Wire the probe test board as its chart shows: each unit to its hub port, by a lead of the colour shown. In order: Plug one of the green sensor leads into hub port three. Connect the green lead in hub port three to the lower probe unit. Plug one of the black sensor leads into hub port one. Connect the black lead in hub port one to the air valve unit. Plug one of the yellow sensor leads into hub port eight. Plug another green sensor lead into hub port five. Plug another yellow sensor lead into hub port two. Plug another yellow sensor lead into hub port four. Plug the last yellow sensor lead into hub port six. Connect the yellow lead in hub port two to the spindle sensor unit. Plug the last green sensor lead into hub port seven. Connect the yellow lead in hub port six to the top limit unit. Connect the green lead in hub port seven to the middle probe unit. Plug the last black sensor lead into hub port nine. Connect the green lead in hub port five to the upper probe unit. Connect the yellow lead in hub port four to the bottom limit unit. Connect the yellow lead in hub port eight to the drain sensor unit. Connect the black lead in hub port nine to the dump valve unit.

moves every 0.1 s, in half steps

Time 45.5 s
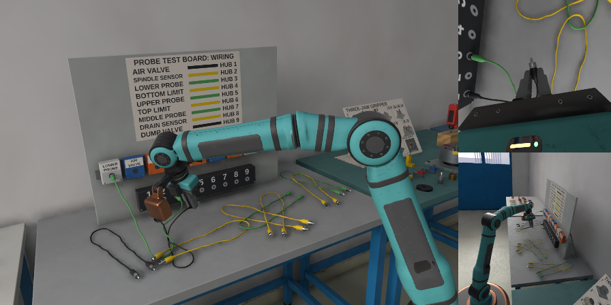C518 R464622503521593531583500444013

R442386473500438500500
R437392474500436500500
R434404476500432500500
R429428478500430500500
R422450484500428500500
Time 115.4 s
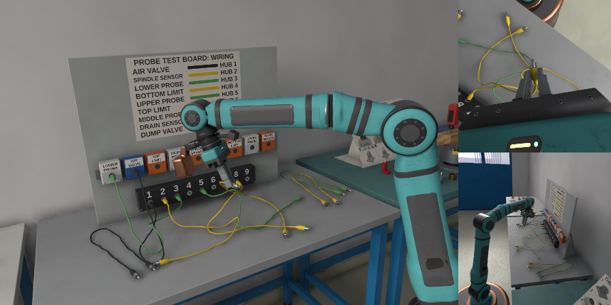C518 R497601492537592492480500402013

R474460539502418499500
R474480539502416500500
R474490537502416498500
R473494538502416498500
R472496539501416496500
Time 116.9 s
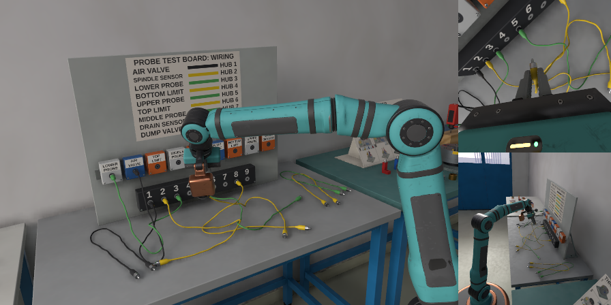C518 R475609517498590544600500506013

R450594564502428502500
R450590568502436502500
R456578567502450502500
R464566560501466502500
R474550546
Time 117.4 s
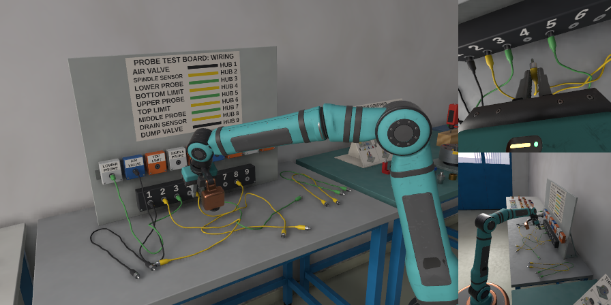C518 R465625529481589541591500542013

R483534534500492500500
R491520520
R497508512
hold
hold
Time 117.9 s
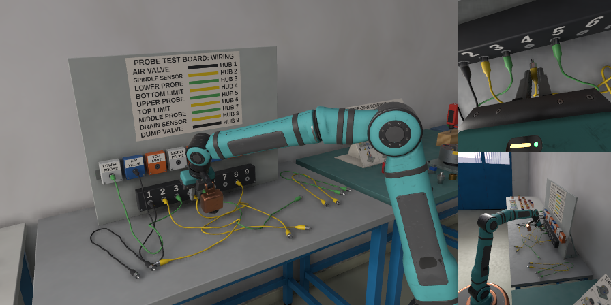C518 R463630534480589540589500546013

R502498501
hold
hold
R499498506
R496498514
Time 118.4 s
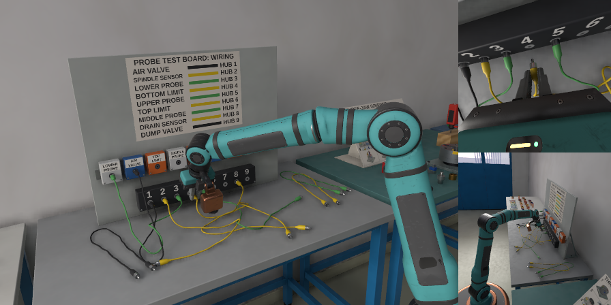C518 R462631534480589540589500546013

R492498521
R490498526
R490498526501500503500
R492498523
R494496517
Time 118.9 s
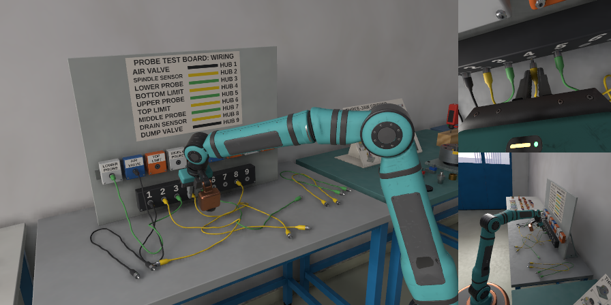C518 R460631539479589541589500546013

R497494512
R498496508
hold
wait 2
R499496506
R497496512
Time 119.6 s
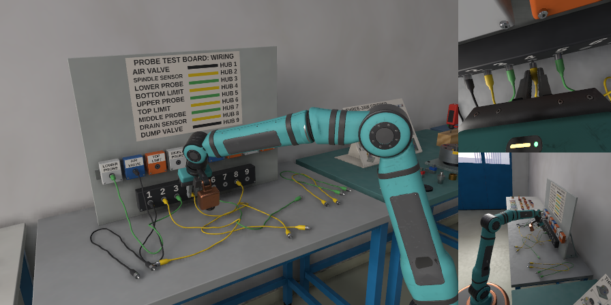C518 R460631540479589540589500546013

R495496515
R494498517
R494498517
R494498517
hold
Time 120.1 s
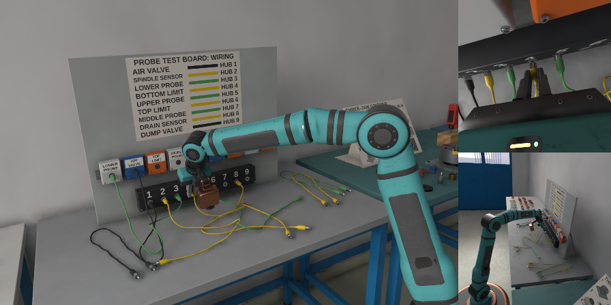C518 R459631540480590539589500545013

hold
R493498519
R492498521
hold
hold
hold
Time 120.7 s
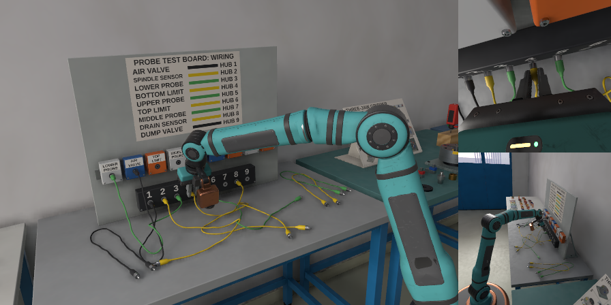C518 R459630540481590538589500545013

R493500519509500504500
R495500515510500507500
R498502510514500509500
R500502504515500509500
R501502503515500509500
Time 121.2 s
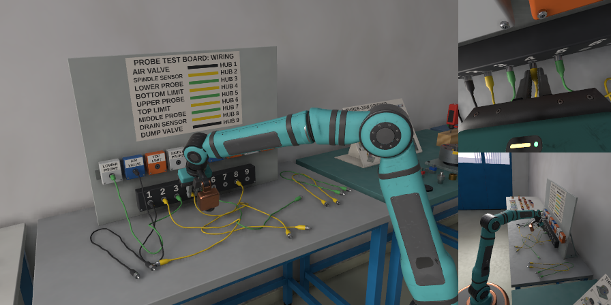C518 R459631541478588542589500545013

R502500501513500506500
R500500504
R499498511505500503500
R498498514
R494498517
